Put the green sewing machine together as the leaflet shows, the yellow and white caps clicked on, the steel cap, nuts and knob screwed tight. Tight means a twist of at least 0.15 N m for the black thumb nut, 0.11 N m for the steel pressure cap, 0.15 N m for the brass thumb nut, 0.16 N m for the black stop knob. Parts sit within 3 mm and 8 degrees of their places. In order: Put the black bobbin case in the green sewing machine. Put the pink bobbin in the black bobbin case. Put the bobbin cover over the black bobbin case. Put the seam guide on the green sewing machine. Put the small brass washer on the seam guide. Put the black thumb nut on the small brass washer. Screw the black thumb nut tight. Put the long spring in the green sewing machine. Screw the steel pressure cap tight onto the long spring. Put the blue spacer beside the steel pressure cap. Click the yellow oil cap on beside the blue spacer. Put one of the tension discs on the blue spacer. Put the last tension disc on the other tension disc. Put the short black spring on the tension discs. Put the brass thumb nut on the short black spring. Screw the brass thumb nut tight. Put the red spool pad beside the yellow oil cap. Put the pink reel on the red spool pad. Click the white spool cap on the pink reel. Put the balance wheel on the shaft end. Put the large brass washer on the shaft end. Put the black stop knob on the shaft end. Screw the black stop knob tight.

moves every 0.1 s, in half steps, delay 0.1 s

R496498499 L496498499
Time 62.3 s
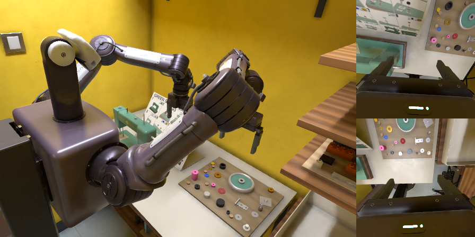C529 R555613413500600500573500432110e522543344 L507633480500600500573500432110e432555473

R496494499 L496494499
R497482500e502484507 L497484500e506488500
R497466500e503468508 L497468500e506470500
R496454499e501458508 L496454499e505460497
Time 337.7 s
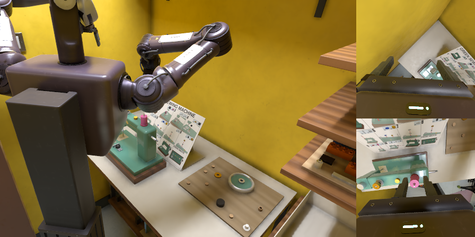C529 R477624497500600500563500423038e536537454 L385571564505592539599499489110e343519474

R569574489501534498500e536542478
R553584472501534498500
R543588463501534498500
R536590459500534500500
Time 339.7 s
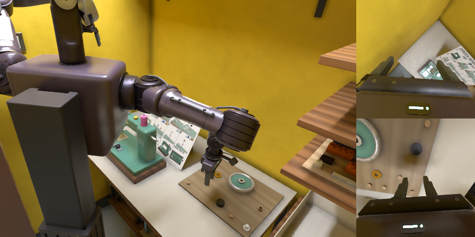C529 R545682437499600500447500415038e539576372 L386571564505592539599500489110e343519474

R568514423501530498500e489452491
R569514421500530500500e500452507
R570514424500528500500e508450517
R568516423501528498500e515456529
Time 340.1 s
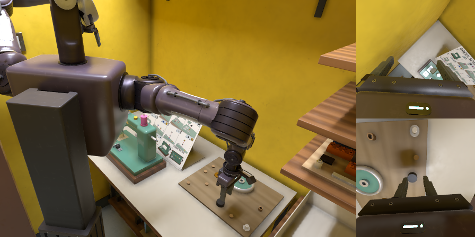C529 R561685420500600500429500430038e536566370 L386571564505592539599500489110e343519474

R566522426501528498500e525468539
R559532433500526500500e532486547
R543536451500518500500e532498547
R522534473499508497500e528506542
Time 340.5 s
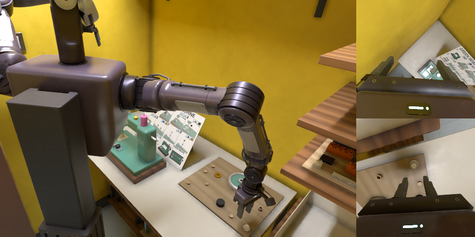C529 R576691404499600500416500446038e541560378 L385571564505592539599500489110e343519474

R508522488499504497500e518506528
R499508494
R495500497500500500500
hold
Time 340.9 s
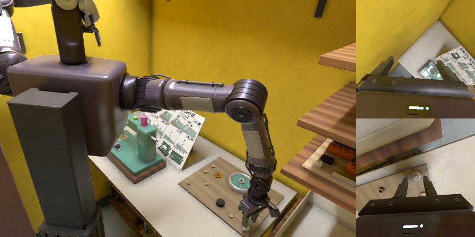C529 R579697400500600500413500450038e545560384 L386571564505592538599500489110e343519474

hold
hold
R499506502
R497514501e509504515
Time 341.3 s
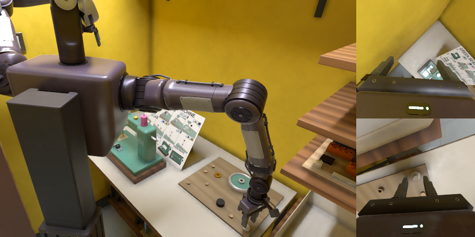C529 R579696400500600500414500450038e545561384 L386571564505592539599500489110e343519474

R498518499e514508523
R498522499e516514527
R498520499e514512526
R498514499e510510518
